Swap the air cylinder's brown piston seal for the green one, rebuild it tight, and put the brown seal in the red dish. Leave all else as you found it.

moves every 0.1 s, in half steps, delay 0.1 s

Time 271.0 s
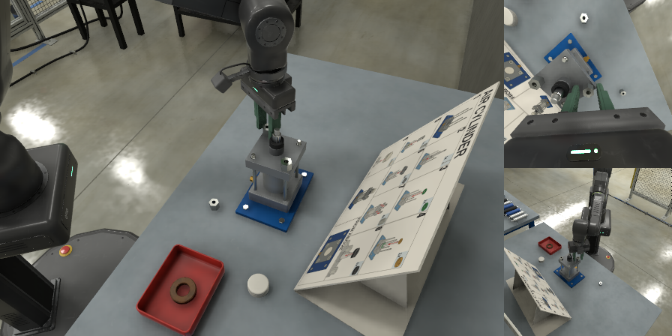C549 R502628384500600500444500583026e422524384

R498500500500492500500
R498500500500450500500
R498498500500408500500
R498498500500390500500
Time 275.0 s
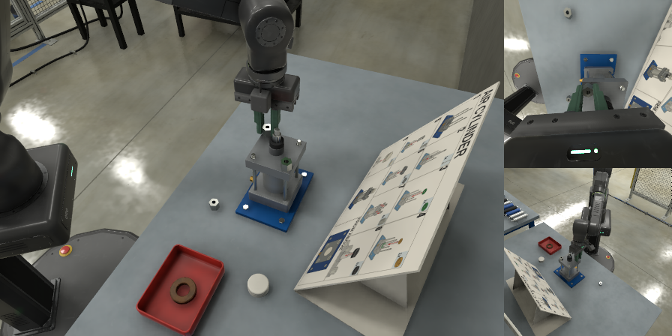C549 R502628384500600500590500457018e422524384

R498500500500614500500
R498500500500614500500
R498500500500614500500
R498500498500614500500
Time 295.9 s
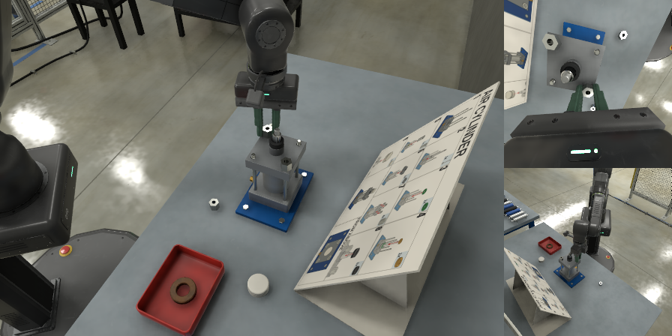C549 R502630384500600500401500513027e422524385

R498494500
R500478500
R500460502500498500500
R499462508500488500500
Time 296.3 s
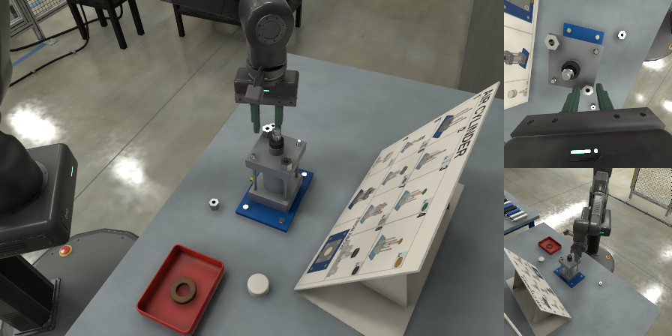C549 R502626384500600500401500514031e421524385

R499476520502474500505
R500504534500454500500
R503528548500436500500
R504546564500418500500
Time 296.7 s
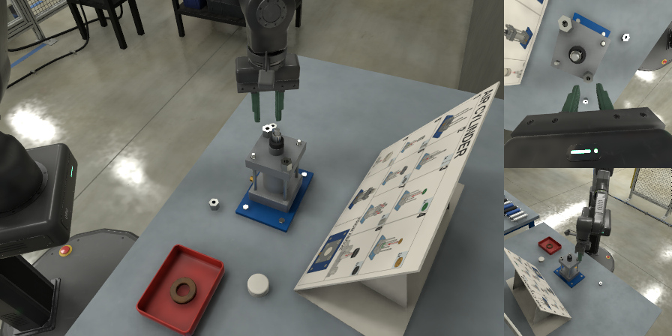C549 R503624390500600500401500487031e420523386

R505554572500402500500
R505560574500394500500
R505564574502392500500
R505568572502394500500
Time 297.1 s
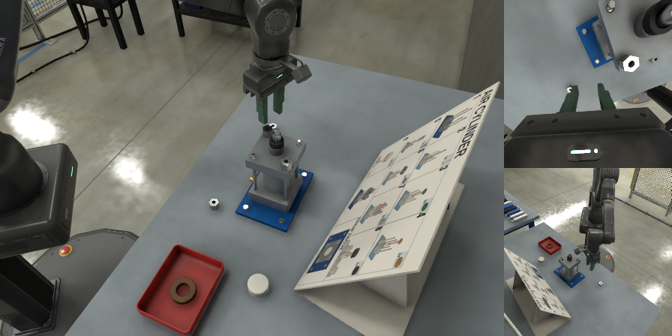C549 R505637405500600500437499423036e425529394

R505568568500396498500
R504562560500404498500
R503552550502418500500
R502538536502438500500
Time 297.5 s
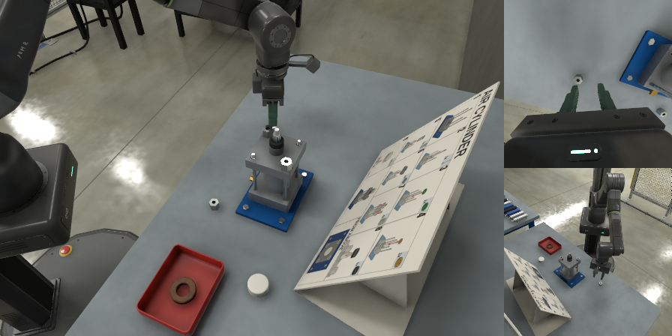C549 R506652420500600500507500400036e431538404

R500526524500458500500
R499512512500478500500
R498502504
hold
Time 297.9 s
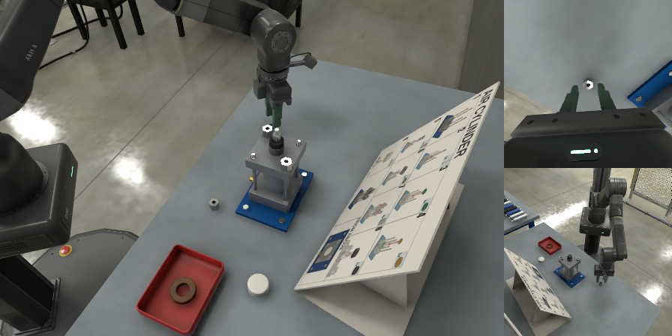C549 R506657425500600500534500406036e434542408

R498498498
hold
hold
R500498498
R500498496
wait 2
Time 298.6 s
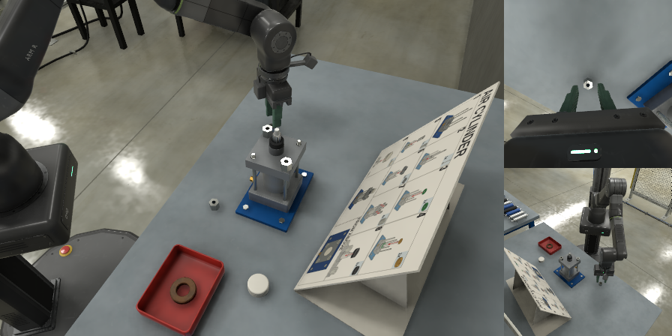C549 R506657424500600500533500406036e434542408

hold
R498516500
R496532498
R496538498
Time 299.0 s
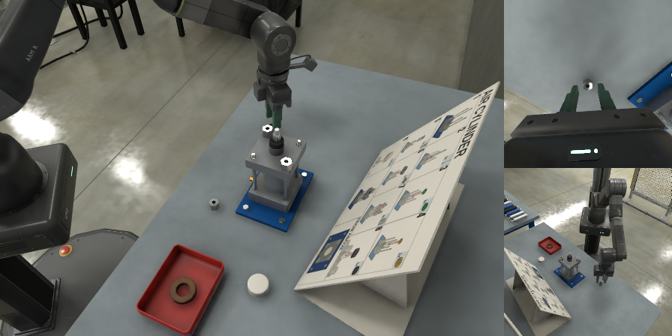C549 R506659424500600500533500406036e434543408

R496532498
R498518500
hold
hold
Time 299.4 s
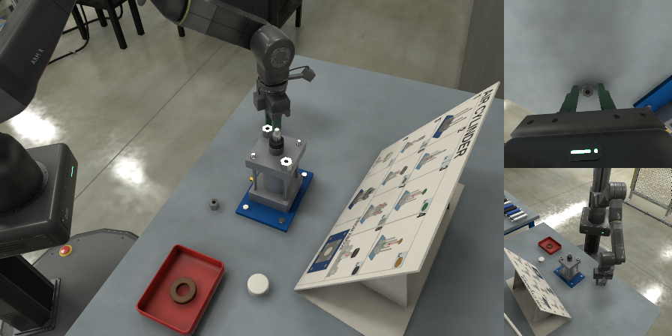C549 R506665424500600500533500406036e437546409

R498498498500500498464
hold
hold
hold
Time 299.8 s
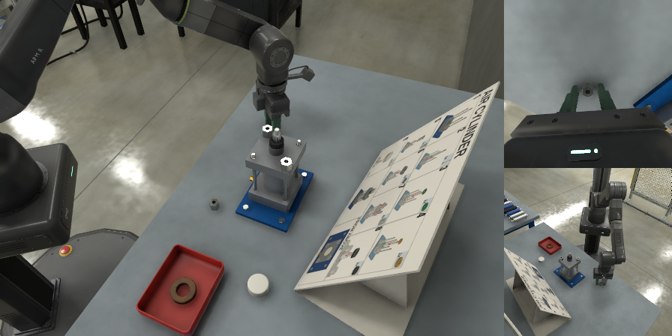C549 R506665424500600500533500406033e436546409

hold
hold
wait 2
R500476498500498500500
R500456494500492500500
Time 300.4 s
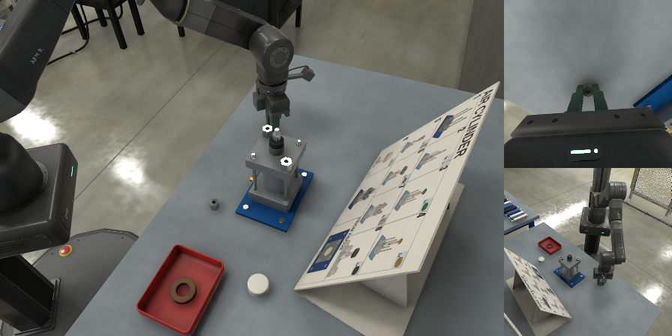C549 R506665424500600500534500406018e436546409

R503448482500472500500
R508448467500448500500
R511448455500424502500
R512446445500406500500
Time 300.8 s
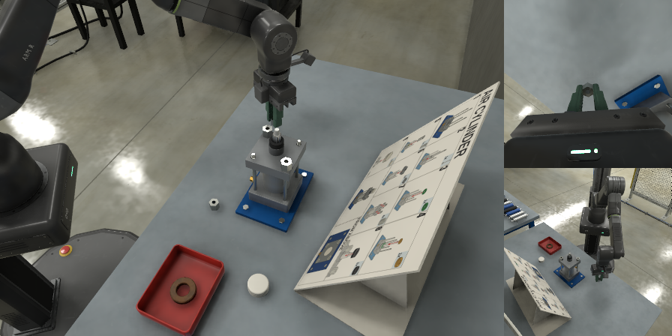C549 R507653419500600500560500420018e434541406

R514444439500398500500
R514444439500394500500
R514446439500394500500
R516448437500394500500
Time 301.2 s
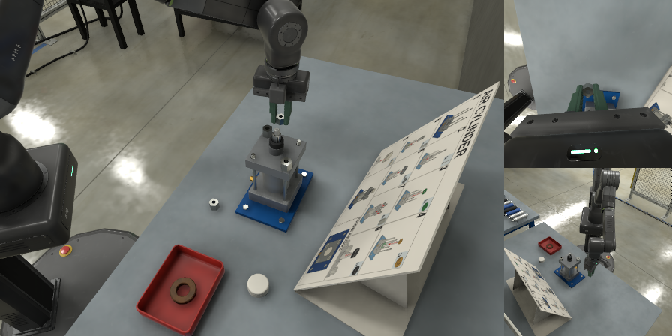C549 R511642406500600501599500485018e432536397

R516450435500394498500
R516452435500394498500
R516452433498396500500
R516454433498398500500
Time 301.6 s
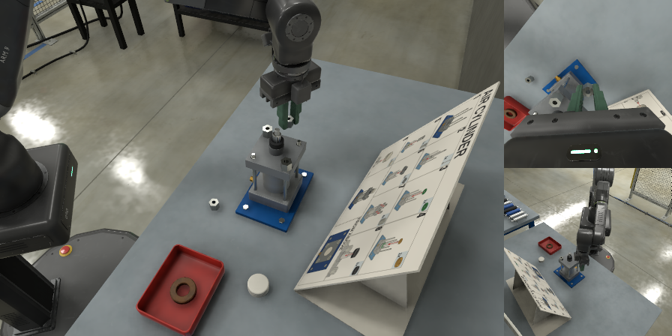C549 R514631392500600501579500561018e431532390

R514460439500406500500
R513466449500418500500
R510478463500438500500
R504494474500458498500
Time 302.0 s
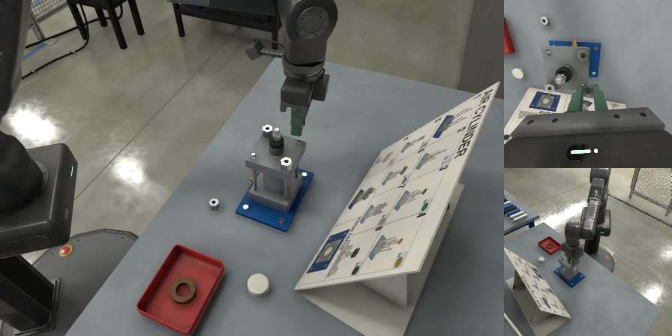C549 R518623379500600500524500597018e431531383

R501512486500478498500
R498526496500492500500
R498528500
R498520500
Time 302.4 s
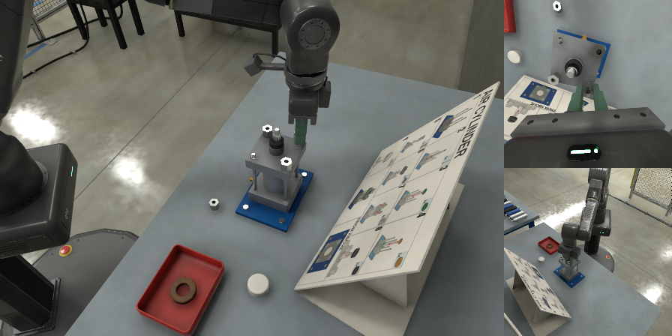C549 R518627376500600500510500600018e432532382

R498510500
hold
hold
R498502498500548500500
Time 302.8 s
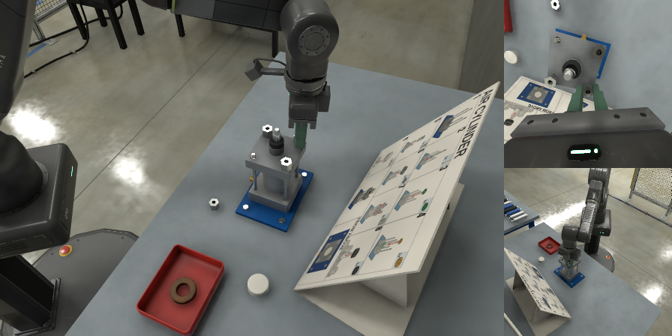C549 R518628377500600500510500600018e433533382

R498502498500598500500
R498502498500614500500
R498502498500614500500
R498502500500616500500
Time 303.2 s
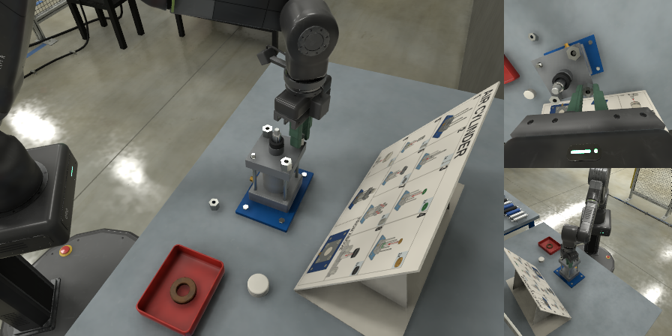C549 R518628376500600500570500571018e433533382

R498502500500616500500
R498502500500616500500
R500502500500616500500
R500502500500614500500
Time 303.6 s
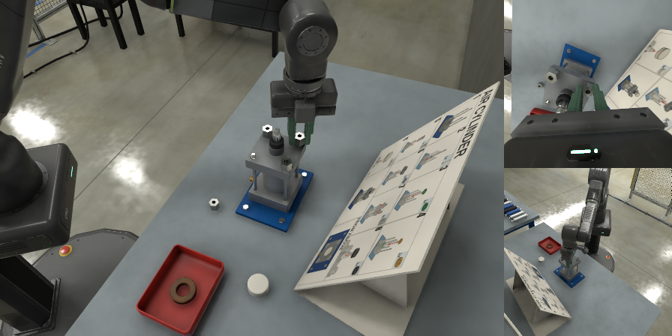C549 R518628376500600500600500492018e433533382

R500502500500614500500
R500500500500616500500
R502500500500616500500
R502500500500616500500
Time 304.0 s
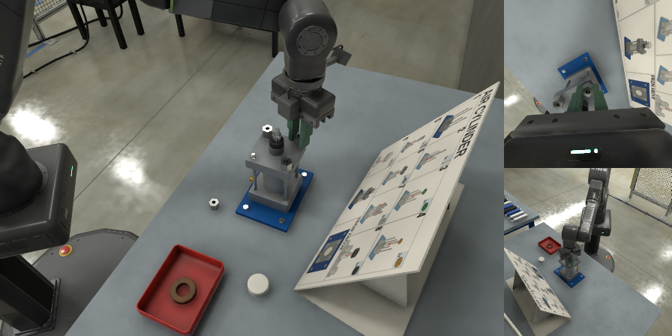C549 R518628377500600500558500419018e433533382

R502500500500616500500
R502500498500614500500
R502500498500614500500
R502500498500616500500
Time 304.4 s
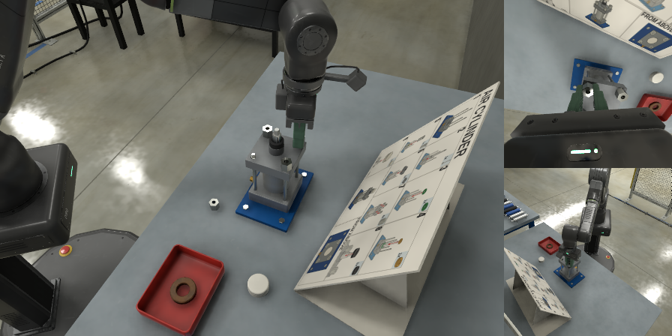C549 R518628377500600500476500403018e433533382

R502500498500616500500
R502500498500616500500
R502500496500616500500
R502500496500616500500
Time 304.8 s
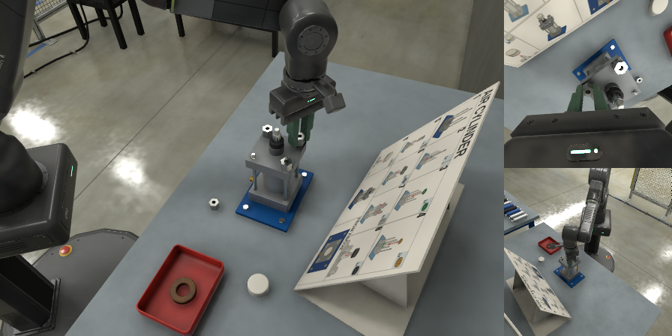C549 R518628377500600500410500456018e433533382

R502500496500616500500
R500500496500616500500
R500500496500614500500
R500500496500614500500
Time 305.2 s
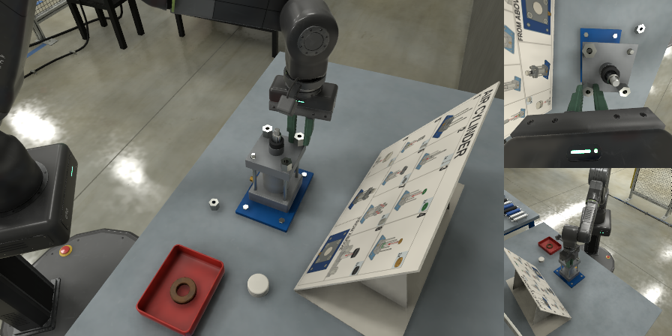C549 R518628377500600500409500540018e433533382

R500500496500608500514
R498500496500568500508
R498500496500524500500
hold
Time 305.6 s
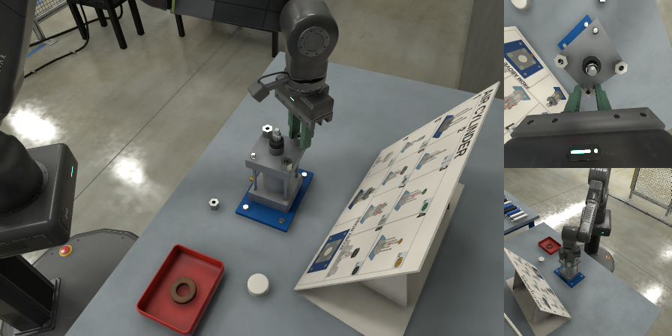C549 R518629376500600500449500586032e433533382

hold
hold
R498498500500492500500
R498498500500452500500
